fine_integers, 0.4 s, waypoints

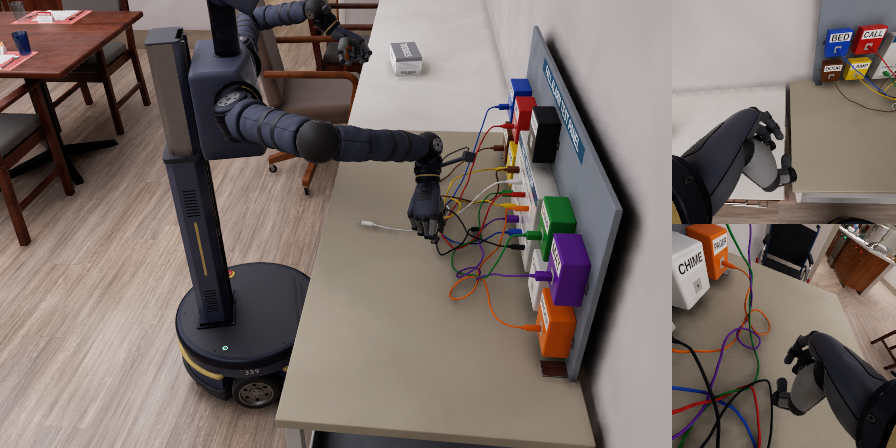R 527 -505 62, 23 -13 -96, -48 -87 0, 13, tips 17 27 106, 18 67 108, 6 43 74, -10 40 66, -21 39 60. L 437 251 225, 4 -50 -87, -100 -7 0, 13, tips 17 -27 107, 17 -67 107, 6 -43 74, -10 -40 66, -21 -39 59. Base. Camera 173 -1664 941, 7 82 -57, 99 -12 -4
52706,-50523,6228,29497,-7614,3975,1274,1696,2735,10586,1755,6687,10772,645,4333,7417,-994,4040,6614,-2148,3913,5981,43727,25054,22452,20059,-18610,5373,1333,1695,-2678,10662,1744,-6718,10741,572,-4303,7365,-964,-3988,6563,-2088,-3880,5940,0,0,0

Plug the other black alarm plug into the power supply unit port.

54162,-50821,-66,29530,-7643,3931,1255,1694,2669,10584,1752,6706,10772,620,4367,7343,-996,4040,6616,-2086,3898,5917,43693,25091,22440,20052,-18610,5373,1316,1681,-2673,10662,1739,-6726,10745,567,-4307,7379,-969,-3984,6561,-2133,-3814,5874,-2,0,-2
